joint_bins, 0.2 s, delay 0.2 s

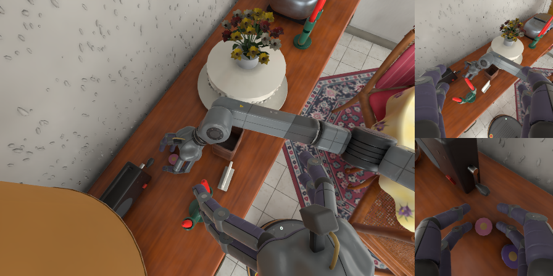R joints 46 23 -37 62 -118 57 -123, 840 -62 1108, 47 47 -74, 71 -70 0, 53, tips 22 -36 176, 22 36 176, -22 36 176, -22 -36 176. L joints 71 30 -35 116 -116 95 -66, 560 -43 1526, 59 -47 -65, -65 -76 -4, 151, tips 22 88 176, 22 -88 176, -22 -88 176, -22 88 176. Torso joints 877. Camera 590 35 1877, 21 -29 -93, -85 -53 -3

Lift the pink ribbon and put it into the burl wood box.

128 127 128 125 129 126 126 90 128 128 128 128 128 128 128 128 128 128 128 128 128 128 128 127 128 128 127 255 128 128 128 128 128 128 128 128 128 128 128 128 128
